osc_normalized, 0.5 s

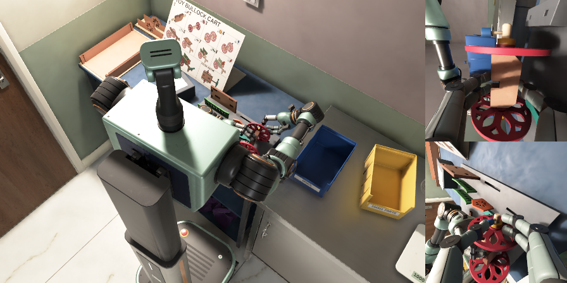R 558 -71 99, -16 68 -72, 24 -68 -70, 21, tips 0 -20 145, 12 17 147, -12 18 147. L 473 -47 87, 8 -99 -7, -1 7 -100, 42, tips 0 44 145, 12 -15 146, -12 -14 146. Base. Camera -346 -388 1367, 47 31 -83, 55 -83 0

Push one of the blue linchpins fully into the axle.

[-0.003, -0.002, -0.067, 0.000, 0.000, 0.000, 0.88, 0.000, 0.011, 0.000, 0.000, 0.000, 0.000, 0.000, 0.000, 0.000, 0.000, 0.000, 0.000, 0.000, 0.000, 0.000, 0.57, 0.000, 0.000, 0.000, 0.000, 0.000, 0.000, 0.000, 0.000, 0.000, 0.000, 0.000, 0.000]
